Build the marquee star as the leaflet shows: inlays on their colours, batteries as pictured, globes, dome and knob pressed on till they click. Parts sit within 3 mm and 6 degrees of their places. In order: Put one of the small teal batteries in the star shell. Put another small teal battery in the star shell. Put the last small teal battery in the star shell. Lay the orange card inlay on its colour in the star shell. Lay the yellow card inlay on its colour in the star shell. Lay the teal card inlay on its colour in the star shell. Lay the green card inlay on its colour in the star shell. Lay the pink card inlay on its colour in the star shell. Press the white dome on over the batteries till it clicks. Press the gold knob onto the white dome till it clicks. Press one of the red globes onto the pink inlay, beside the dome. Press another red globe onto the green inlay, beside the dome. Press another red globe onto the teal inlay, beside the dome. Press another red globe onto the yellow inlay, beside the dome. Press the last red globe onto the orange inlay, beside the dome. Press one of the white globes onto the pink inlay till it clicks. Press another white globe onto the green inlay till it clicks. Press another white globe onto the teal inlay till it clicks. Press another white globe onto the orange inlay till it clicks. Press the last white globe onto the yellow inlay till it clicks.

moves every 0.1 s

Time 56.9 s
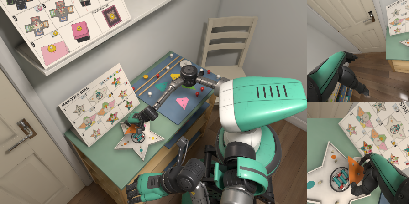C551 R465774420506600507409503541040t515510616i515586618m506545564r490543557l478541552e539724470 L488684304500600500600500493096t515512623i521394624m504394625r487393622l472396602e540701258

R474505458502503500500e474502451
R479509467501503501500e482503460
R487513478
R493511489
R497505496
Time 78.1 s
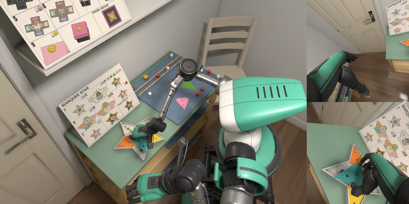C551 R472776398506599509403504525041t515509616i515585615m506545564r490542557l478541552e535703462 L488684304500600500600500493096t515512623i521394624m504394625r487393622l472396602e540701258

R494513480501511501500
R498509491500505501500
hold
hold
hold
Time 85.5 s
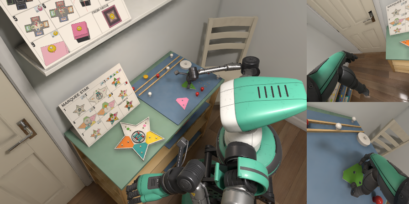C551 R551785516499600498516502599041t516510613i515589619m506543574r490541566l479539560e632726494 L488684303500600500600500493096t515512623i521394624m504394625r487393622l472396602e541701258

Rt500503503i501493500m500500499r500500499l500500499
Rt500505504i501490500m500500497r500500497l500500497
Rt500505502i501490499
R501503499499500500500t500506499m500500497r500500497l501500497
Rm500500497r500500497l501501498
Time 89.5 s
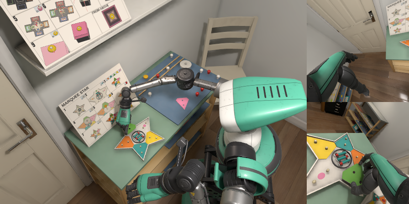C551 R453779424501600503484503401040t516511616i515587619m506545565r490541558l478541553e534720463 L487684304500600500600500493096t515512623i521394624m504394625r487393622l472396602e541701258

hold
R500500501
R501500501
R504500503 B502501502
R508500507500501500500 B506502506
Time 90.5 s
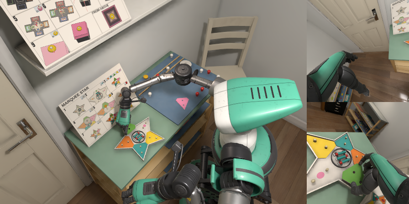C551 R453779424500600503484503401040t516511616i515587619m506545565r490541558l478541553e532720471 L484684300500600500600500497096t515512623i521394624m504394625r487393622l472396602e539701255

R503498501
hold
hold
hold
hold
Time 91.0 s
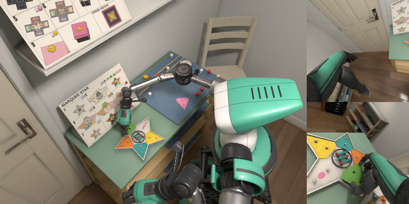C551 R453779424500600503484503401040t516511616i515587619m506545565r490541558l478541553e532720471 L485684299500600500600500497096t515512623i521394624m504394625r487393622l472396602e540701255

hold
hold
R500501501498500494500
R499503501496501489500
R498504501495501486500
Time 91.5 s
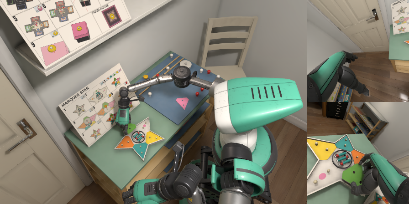C551 R454780424511599499483501401040t516511616i515587619m506545565r490541558l478541553e530721467 L485684299500600500600500497096t515512623i521394624m504394625r487393622l472396602e540701255

R498504501496500487500
R500505500497500492500
R501507500
R500507501
R500507500
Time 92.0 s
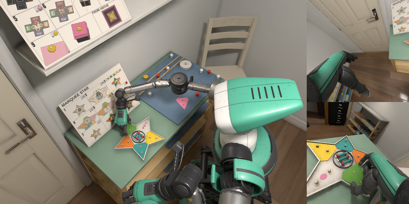C551 R454783424520598495483499401040t516511616i515587619m506545565r490541558l478541553e526725459 L485684299500600500600500497096t515512623i521394624m504394625r487393622l472396602e540701255

hold
R500502500
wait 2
R500500501t499503499i500494499m500500499r500501500
Rt500501500i500498500m500500499
R500499500t500499501i500500501m500500501r500499500
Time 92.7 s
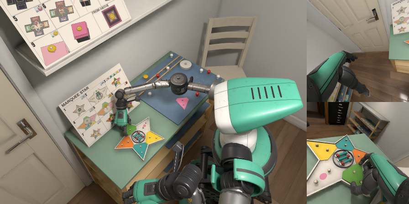C551 R454784424520598496483499401040t516511616i515588619m506545564r490542558l478541553e526725458 L485684299500600500600500497096t515512623i521394624m504394625r487393622l472396602e540701255

R501497500t500498502i500501502m500500501r500499500
R502492501
R504486503500501500500t500499501
R511478508501503500500t499499501i500499500m500499503r500500502l500500502
R521473513501505501500t499498501m500499505r500498503l501498503e523481541
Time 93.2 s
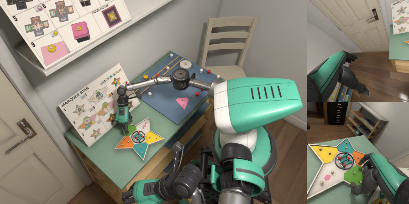C551 R457777426520598496481500402042t516509618i515588620m506544567r490541559l478541554e529722464 L485684299500600500600500497096t515512623i521394624m504394625r487393622l472396602e540701255

R533479521502508501500m500500506r500499505l501498503e536481552
R542489526502510501500i500499500m500500505r500500504l501499503e546486554
R547496529502511501500r500501503l500500502
R547498529502512502500t500499500m500500502r500500502l500500502
R547499529502512502500r500500502l500500502
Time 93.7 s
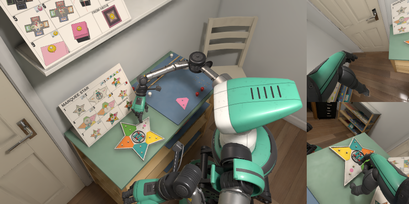C551 R479772441515599497462503408043t516507619i515587620m506544574r490540564l479539558e553716491 L485684299500600500600500497096t515512623i521394624m504394625r487393622l472396602e539701255

R547499529502512502500r500500502
R547499529502511501500
R547500529502511501500
R547500529502511502500
R547500530502511502500
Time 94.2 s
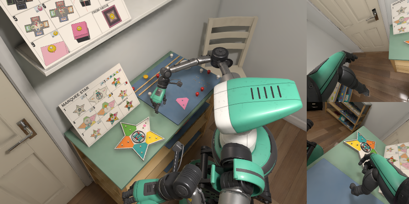C551 R504772456510600498443504418043t516507619i515587620m506544574r490540566l479539559e587717502 L485684299500600500600500497096t515512623i521394624m504394625r487393622l472396602e539701255

R547500530502511502500
R546500530502512502500
R546499529502512502500e565507485
R546500529502511502500e562510478
R543501527502510502500
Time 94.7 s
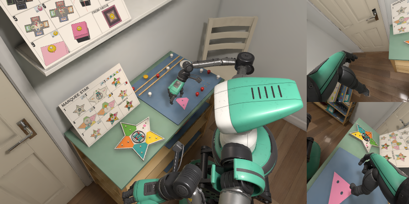C551 R529772471504600500426503432043t516507619i515587620m506544574r490540566l479539559e623720495 L485684299500600500600500497096t515512623i521394624m504394625r487393622l472396602e540701255

R538502525502509502500
R528506519502506501500
R517509511501504501500
R507507505
R502503502
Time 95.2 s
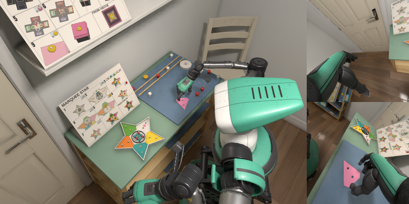C551 R539775478501600502421502439043t516507619i515587620m506544574r490540566l479539559e639722485 L485684299500600500600500497096t515512623i521394624m504394625r487393622l472396602e540701255

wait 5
R500500501
hold
hold
hold
R500505500500501500500
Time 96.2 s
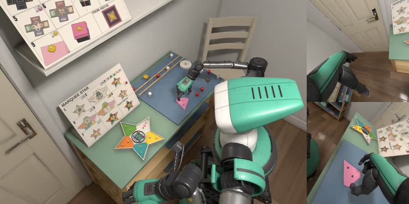C551 R540775478502600502421502439043t516507619i515587620m506544574r490540566l479539559e639722485 L485684299500600500600500497096t515512623i521394624m504394625r487393622l472396602e540701255

R500512499
R500519499
R500522500
R500519500
R500513500e498502501
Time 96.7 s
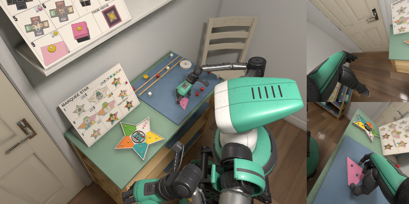C551 R539785478502600501420503440043t516507619i515587620m506544574r490540566l479539559e637721486 L485684299500600500600500497096t515512623i521394624m504394625r487393622l472396602e540701255

Re499503500
hold
Rt499500501
hold
Rt499502498i500497496
Rt499505492i500495492
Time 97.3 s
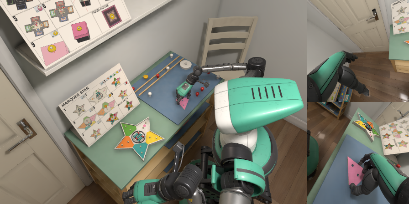C551 R539785478502600502420503440043t516507619i515586619m506544574r490540566l479539559e637722486 L485684299500600500600500497096t515512623i521394624m504394625r487393622l472396602e540701255

Ri499500500
R500502500t500504498i500499501
Rt500503504i501493502m500500499r500500498l500500499
Rt500503504i501491499m500500497r500500497l501500497
Rt500504501i501491498r500500497
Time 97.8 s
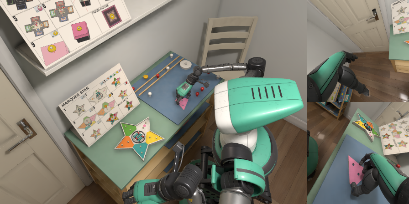C551 R539786478501600501420502440040t515510617i514585617m506544573r490540564l479539558e637722486 L485684299500600500600500497096t515512623i521394624m504394625r487393622l472396602e540701255

Rt500505499m500500497r500500497l501501497
Rt500506499m500500497r500500497
Rm500500497r500500497l500500498
Rm500500497r500500497l500500498
R501500501
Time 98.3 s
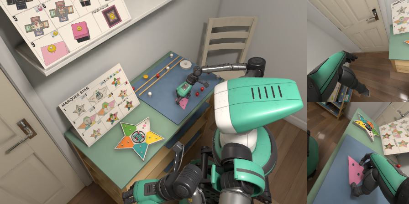C551 R539786478502600502420502440040t515509616i514585616m506544568r490540560l479540554e637722486 L485684299500600500600500497096t515512623i521394624m504394625r487393622l472396602e540701255

R501497501m500500497r500501498l500501498
R500493500
R498488498500498500500
R496484496500495500500m500501499r499502499l500501500
R488478491499486500500
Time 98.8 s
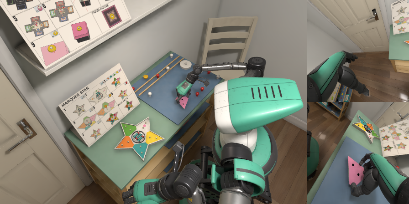C551 R539782478502600502421502438041t515509616i514585616m506544565r490541558l479541552e637722487 L485684299500600500600500497096t515512623i521394624m504394625r487393622l472396602e540701255

R481475486499477499500
R473481481499469500500
R468491477498463500500
R466498475498460500500
R466500475498460501500
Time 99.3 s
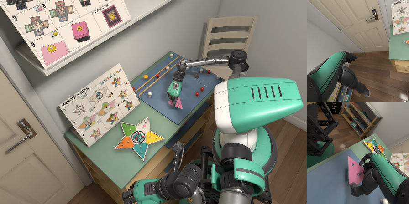C551 R524774467501600500470501405041t515509616i515585616m506545564r490542557l478541552e609719500 L485684299500600500600500497096t515512623i521394624m504394625r487393622l472396602e540701255

R466500475498460501500
R466500475498460501500
R466500474498460502500e425490491
R466500474498460502500e428490483
R466499475498461503500e431494476
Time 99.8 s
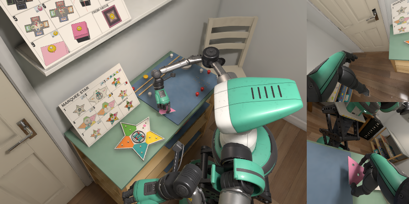C551 R506774454500600497543497410041t515509616i515585616m506545564r490542557l478541552e570714498 L485684299500600500600500497096t515512623i521394624m504394625r487393622l472396602e540701255

R466500474498460503500e434498469
R467500474498460503500e438499463
R466501475498460503500e445500458
R466500475498460504500e450501454
R467500475498461504500e456501451
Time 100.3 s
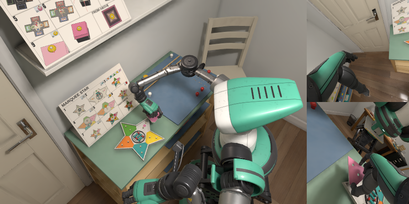C551 R487774440500600492593497463041t515509616i515585616m506545564r490542557l478541552e538713478 L485684299500600500600500497096t515512623i521394624m504394625r487393622l472396602e540701255

R469504476499463504500e463502451
R471507479499466504500e472502454
R479511485499475503500
R487512491500485503500
R494509497501493502500
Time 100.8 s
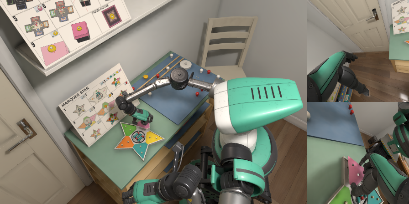C551 R474778430500599489599501514041t515509616i515585616m506545564r490542557l478541552e525716457 L485684299500600500600500497096t515512623i521394624m504394625r487393622l472396602e540701255

hold
hold
R500500500500500501500
hold
R501500500501500500500
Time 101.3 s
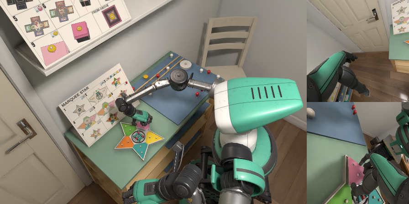C551 R474779430499599489599502516041t515509616i515585616m506545564r490542557l478541552e525716457 L485684299500600500600500497096t515512623i521394624m504394625r487393622l472396602e540701255

R502504500507501501500
R502508498513501502500
R502509498511501502500
R501509499
R501508500
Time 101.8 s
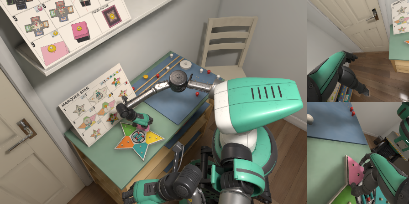C551 R474782430497600503599502515041t515509616i515585616m506545564r490542557l478541552e524717454 L485684299500600500600500497096t515512623i521394624m504394625r487393622l472396602e540701255

R500507501
hold
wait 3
Rt500503500i501496500
Rt500501500i500500501
Rt500499502i500501502
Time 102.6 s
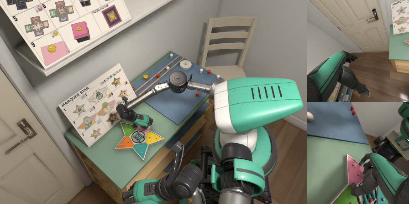C551 R474784430497600503599502515041t515508616i515584616m506545564r490542557l478541552e524718454 L485684299500600500600500497096t515512623i521394624m504394625r487393622l472396602e540701255

R500500500t500498503i500502503
Rt500499503i500503503
Rt500499502
R501501500
R501501500i499504502
R500499500i499505502
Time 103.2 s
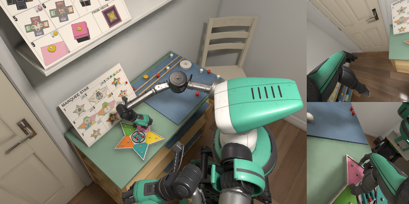C551 R474783430498600503599502515043t515506620i515584619m506545564r490542557l478541552e524717454 L485684299500600500600500497096t515512623i521394624m504394625r487393622l472396602e540701255

R501496500t500500499i499506501
R501491500i499506500
R501484501i499506500
R500478500i500500501m500499504r500498503l500499502e501487502
R500474500i501497500m500499507r501497504l501498505e501485502
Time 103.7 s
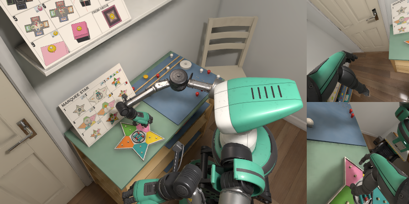C551 R475777430497600503599502515046t515507619i514590620m506544565r490542558l478541553e524714455 L485684299500600500600500497096t515512623i521394624m504394625r487393622l472396602e540701255

R500475500i501497500m500499507r500499506e501487501
R500481501m500500505l500500503e500491500
R500488500m500500503r500501503l500500502e500493499
R500495500m500500502r500500502l500500502
R500498500r500500502
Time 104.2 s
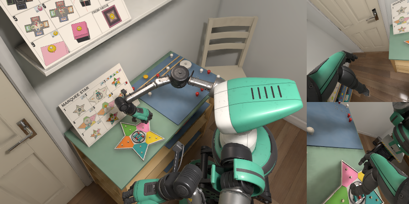C551 R475769430497600503599502515044t515506619i515587620m506544573r490540565l478540559e524709456 L485684299500600500600500497096t515512623i521394624m504394625r487393622l472396602e540701255

hold
Rr500500501
Rt500500501i500500501l501499500
Rt501496503i500505503
Rt503489504i500510504
Rt500485503i500512503
Rt498487501i500510501
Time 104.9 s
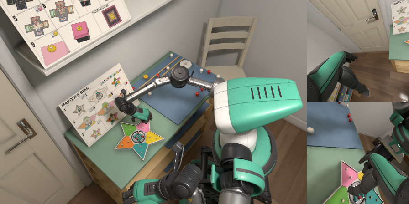C551 R474768430497600503599502515060t517496623i515598624m506543574r490540566l479539559e525709456 L485684299500600500600500497096t515512623i521394624m504394625r487393622l472396602e539701255

Rt499492500i501508500
hold
Rt500499500i500501500
hold
R501497502500501500500t500505501i500495501
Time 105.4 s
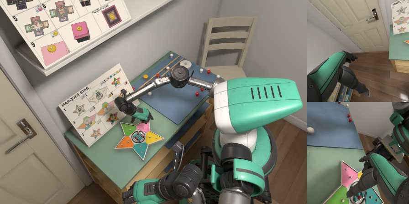C551 R475768430497600503599502515071t515488623i515605624m506543574r490540566l479539559e525709456 L485684299500600500600500497096t515512623i521394624m504394625r487393622l472396602e539701255

R502490504500503500500t500511501i500489501e503492504
R507487511500509500500t500513501i500488501e507490513
R513490522500518500500t500512501i500487500e513493526
R519494534500528500500i500487500e521496539
R524497543500535500500i500488500e530499548
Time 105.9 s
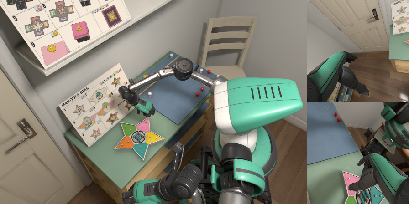C551 R481764441498600504598503483044t515505626i515584625m506543574r490540566l479539559e530706466 L485684299500600500600500497096t515512623i521394624m504394625r487393622l472396602e540701255

R527499548500539500500t500502498i500488500e538501551
R528499549500541499500t500507499i500489500e546503549
R528499549500541499500t500510500i500495500e550504544
R528499549500540500500t500511500i500496500e553503539
R527500549500540500500t500511500e555505533
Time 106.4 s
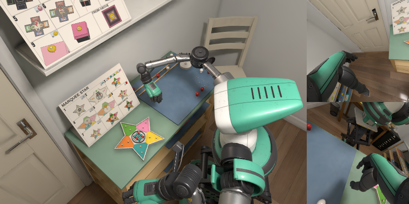C551 R496764467501600505560503420027t515516625i515572625m506543574r490540566l479539559e555707491 L485684299500600500600500497096t515512623i521394624m504394625r487393622l472396602e540701255

R527500548500540500500t500499500e555506527
R527499548501540500500t500503499i500494499m500500499r500500499l500501499
R528499549501540500500t500502500i499500500m500500501r500499500l500501500
R527499549500540501500t500505500i500501500m500500501r500500501l500500501
R527499549500540501500t500501500i500501500r500500501
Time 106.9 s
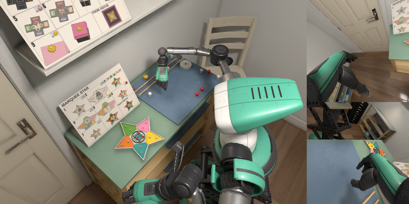C551 R511764493503600503490503401021t516521624i515570625m506543574r490540566l479539560e586712502 L485684299500600500600500497096t515512623i521394624m504394625r487393622l472396602e540701255

R527500549501540500500t500505499i501495499m500500498r500501498l500500499
R527500548501540500500t500501500i500499500m499500500r500500499l500500499
R527499548501539501500t500505499i500496499m500500499r500500499
R528499549501539501500t499500501i499503501m500500501r500500501l500500501e541517490
R528500549501540501500
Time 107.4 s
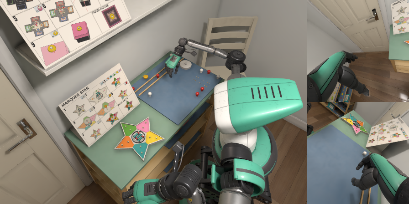C551 R526764520504600501425503434017t515524624i515569625m506543574r490540566l478539559e610720500 L485684299500600500600500497096t515512623i521394624m504394625r487393622l472396602e540701255

R527500548501540501500
R527499548501540501500i500501500
R527499549501540501500e522509490
R527500549502540501500e520508490
R527501549502540501500e517504491
